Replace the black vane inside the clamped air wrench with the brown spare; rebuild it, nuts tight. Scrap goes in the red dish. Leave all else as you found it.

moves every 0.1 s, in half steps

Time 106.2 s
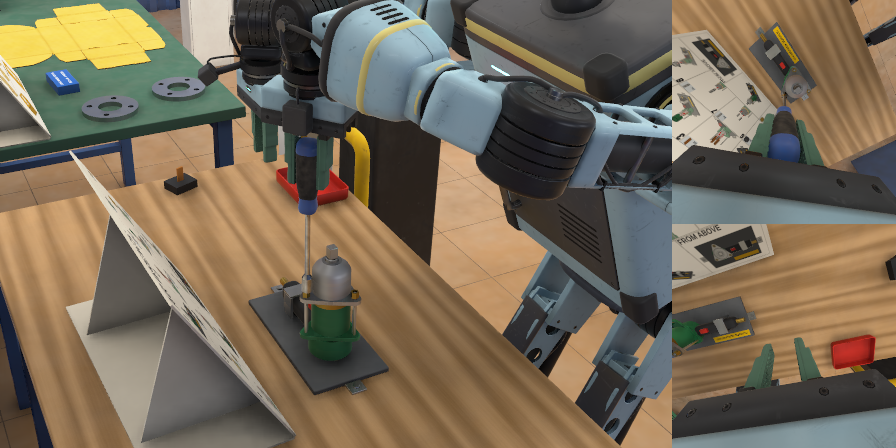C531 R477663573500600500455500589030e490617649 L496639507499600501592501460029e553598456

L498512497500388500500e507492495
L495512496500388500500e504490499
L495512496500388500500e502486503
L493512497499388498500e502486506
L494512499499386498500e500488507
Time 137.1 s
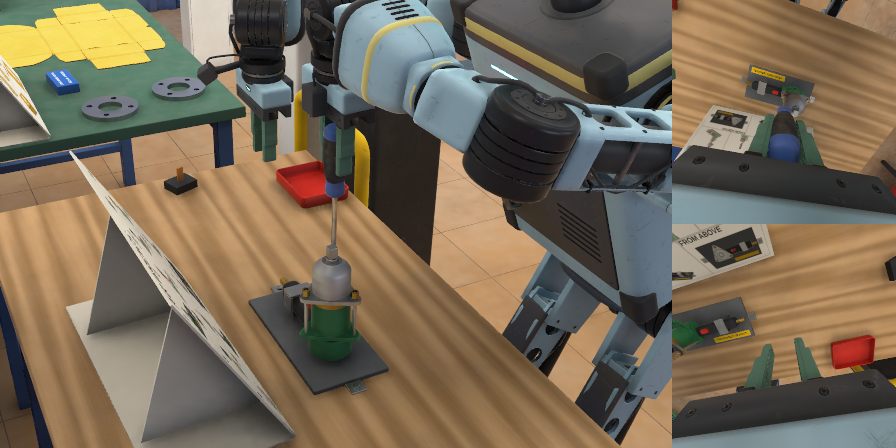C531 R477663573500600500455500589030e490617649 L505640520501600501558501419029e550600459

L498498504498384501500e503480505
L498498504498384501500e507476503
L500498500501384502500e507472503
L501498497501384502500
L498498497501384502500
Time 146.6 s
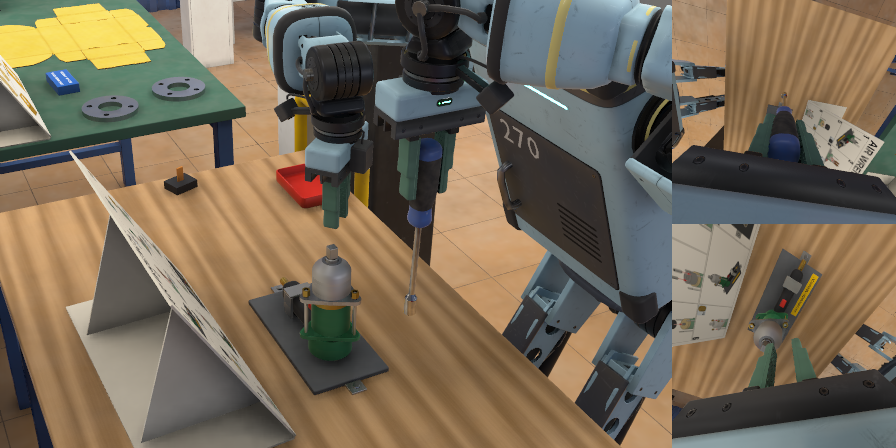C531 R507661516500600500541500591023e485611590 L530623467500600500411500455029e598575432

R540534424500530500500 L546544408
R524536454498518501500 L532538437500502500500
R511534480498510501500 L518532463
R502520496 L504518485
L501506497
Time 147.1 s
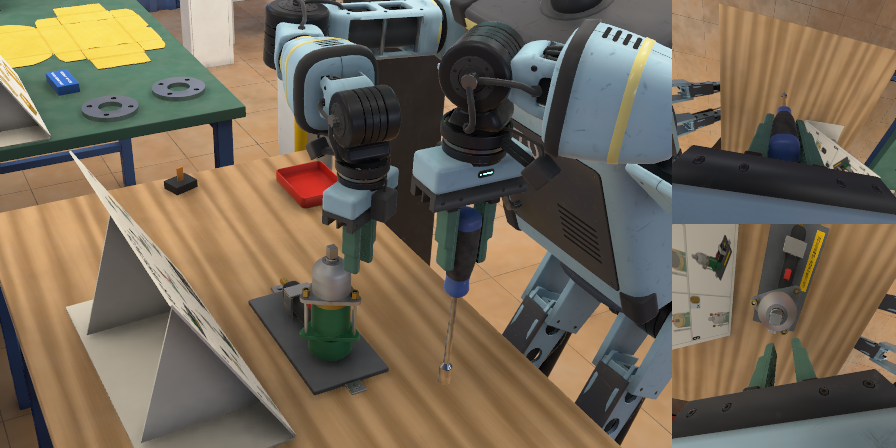C531 R513669504500600501555500584023e489615578 L537632451500600500410500457029e609585424

R500502500
hold
hold
hold
R501508502499480498500
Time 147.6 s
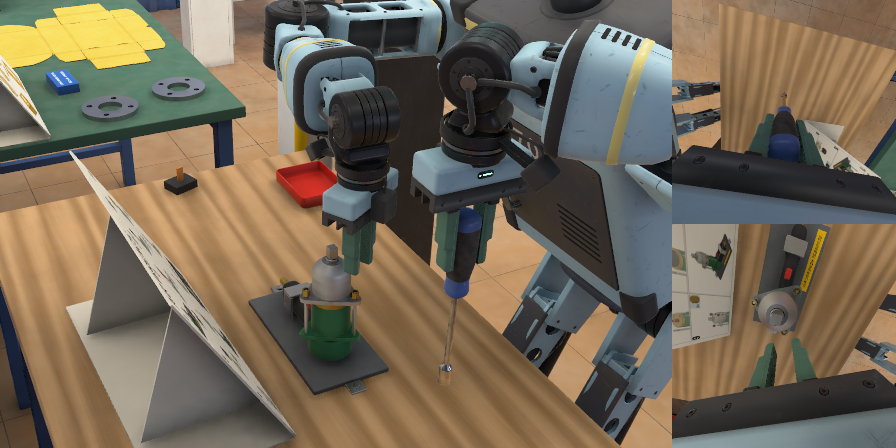C531 R513669504500600500553500585023e489615578 L537632451500600500410500457029e609585424

R504520502499458498500
R506540501500456500500
R504554499500464500500e501524497
R503552501500478500500
R500538500500492500477
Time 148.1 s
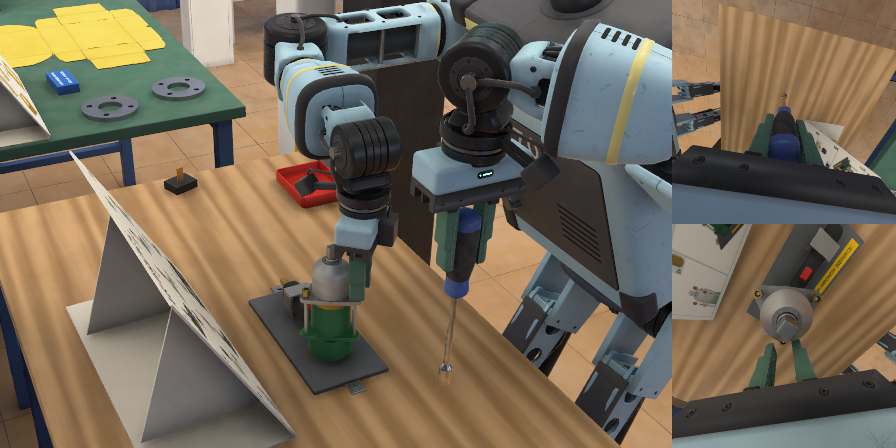C531 R514681504500600500525500597023e489620578 L537632451500600500410500457029e609585424

R501520502
R500506500
hold
R500500500
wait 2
R500498500500486500500
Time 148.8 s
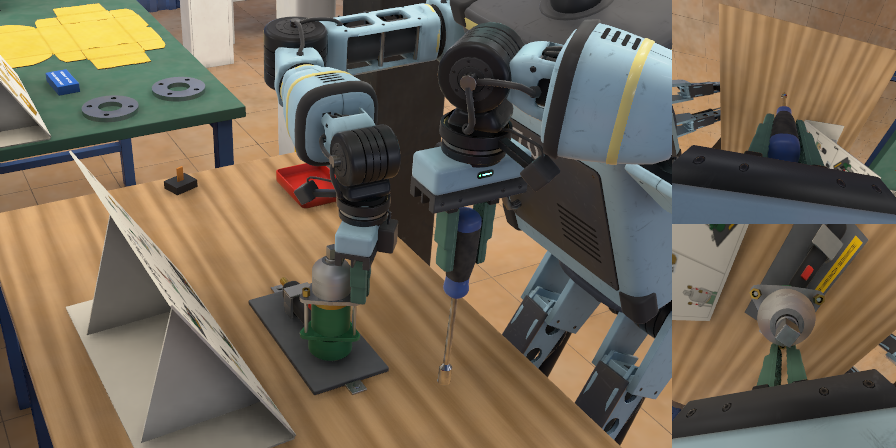C531 R514682504501600500524500597009e489622578 L537632451500600500410500457029e609585424

R499494503500472500500
R499492503500466500500
R499490503500466500500
R501478502500478500500
R506470505500490500500
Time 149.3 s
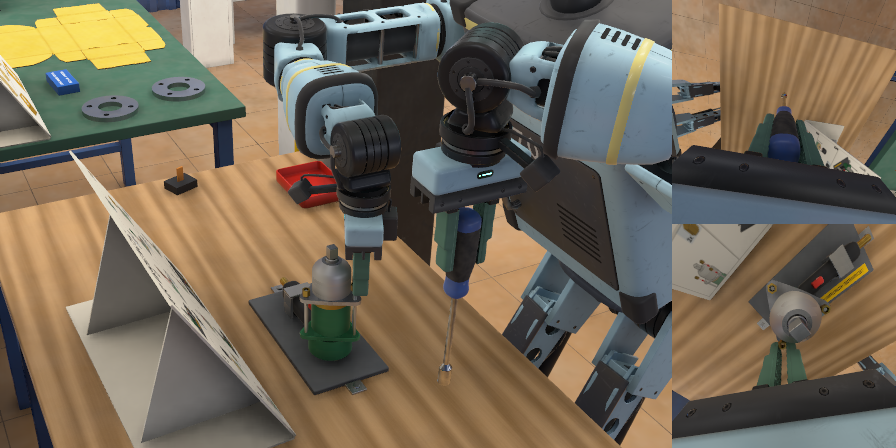C531 R514678505500600500498500600009e488621578 L537632451500600500410500457029e609585424

R524490525500488500500
R544522547500478500500e490504524
R560552563500466500500e489520527
R567570570500456500500e491534526
R570584571500450500500e495544521
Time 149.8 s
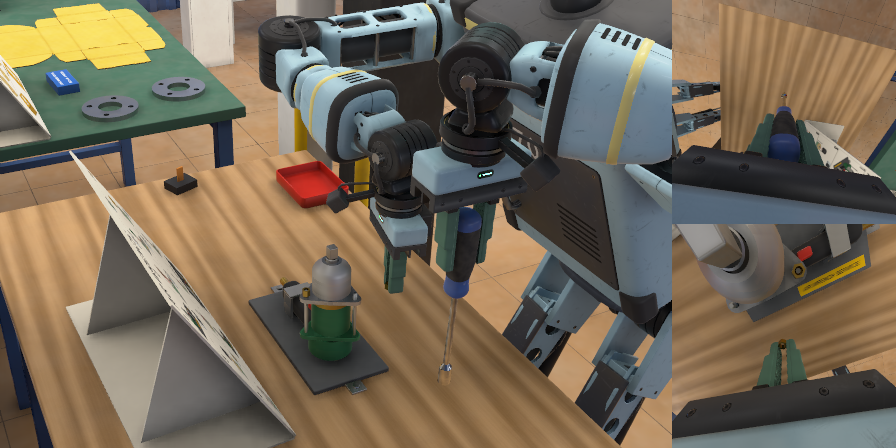C531 R528689520500600499469500595009e486624584 L537632451500600500410500457029e609585424

R566586569502450499500
R557582558502458499500
R543574546500468500500
R525558526500480500500
R512540511500490500500
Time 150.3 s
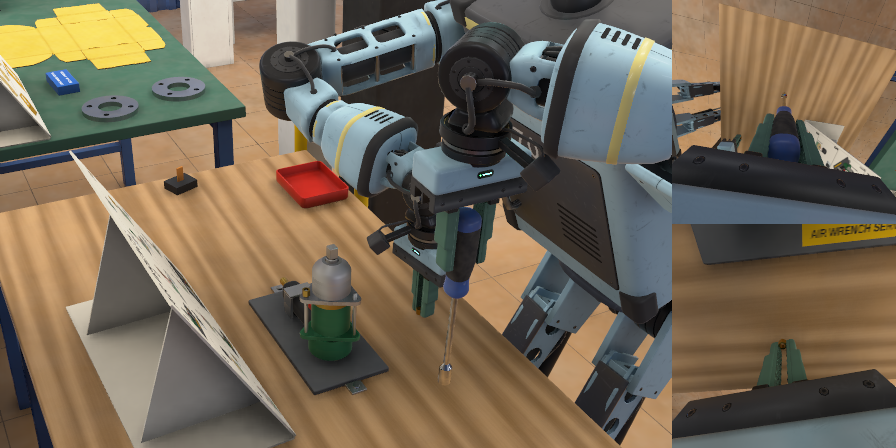C531 R540708532500600500442500581009e487636586 L537632451500600500410500457029e609585424

R505530504
R500522500500500500514
R498512501
hold
R500502500
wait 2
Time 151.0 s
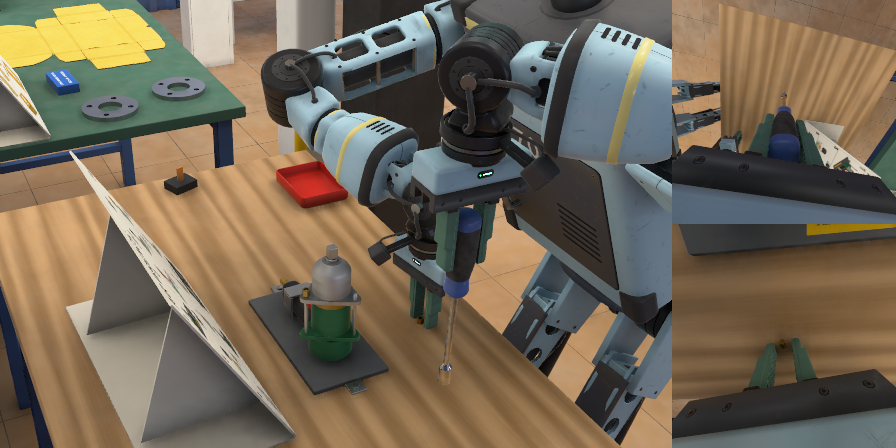C531 R540712532500600500441500581023e488639586 L537632451500600500410500457029e609585424

R499484498500498500500e496484498
R496462498500496500500e494470499
R477438491500482500500e488452508
R455424487500466500500e485438517
R434414482500450500500
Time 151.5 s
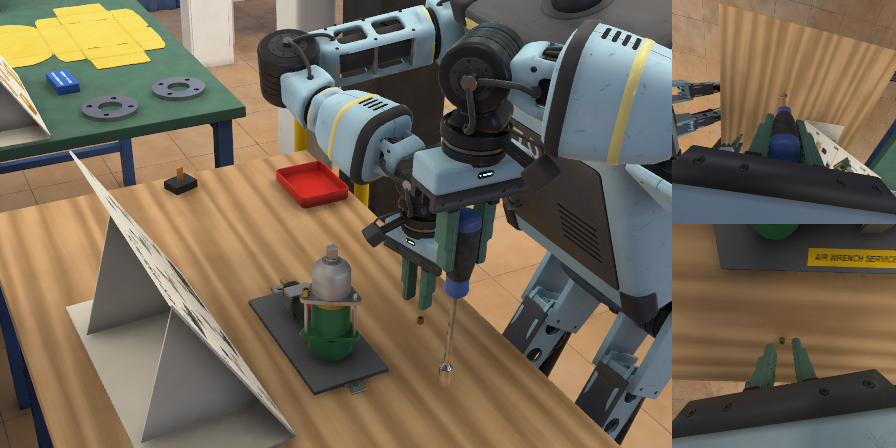C531 R535700530500600500431500572023e485629588 L537632451500600500410500457029e609585424

R421408476500436500500
R413408472500430500500
R411414473500430500500
R415426475500440500500
R424444477500454500500
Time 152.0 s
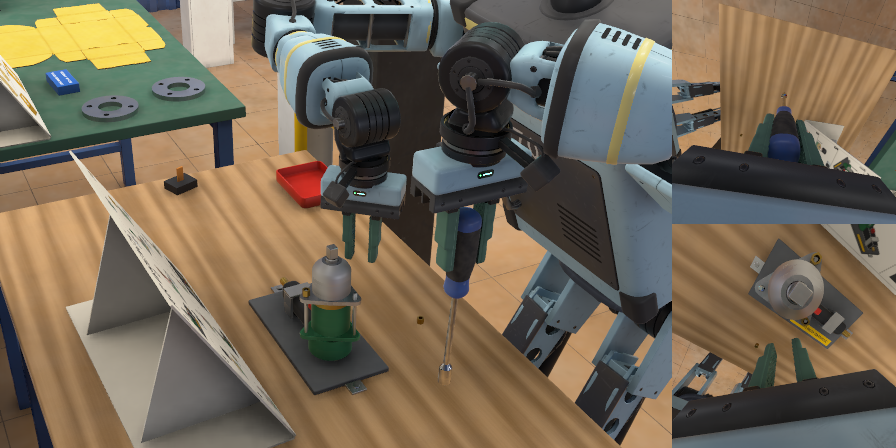C531 R513677524501600499402501520023e483615596 L537632451500600500410500457029e609585424

R445476484501470502500
R469504490501484502500
R488510496
R497504499500498500500
hold
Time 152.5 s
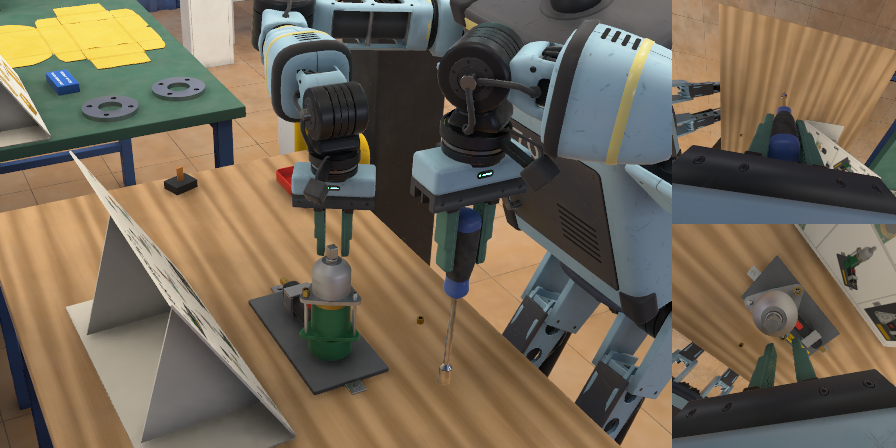C531 R505675521501600500400501505023e483614596 L537632451500600500410500457029e609585424

hold
hold
R498506501500486500500e500496500
R498514501500472500500
R498522501499464503500
R499526503499462503500
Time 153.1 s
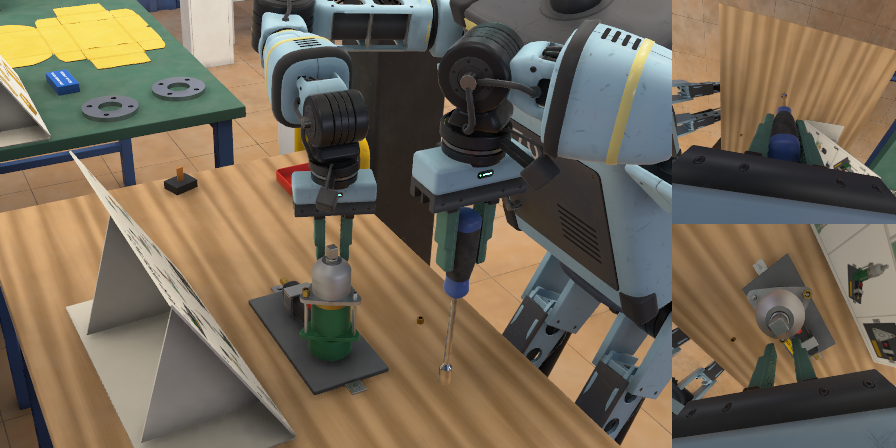C531 R504678521500600500401500484023e483615596 L537632451500600500410500457029e609585424

R499526503500474500500
R499522503500490500477
R500514500
hold
hold
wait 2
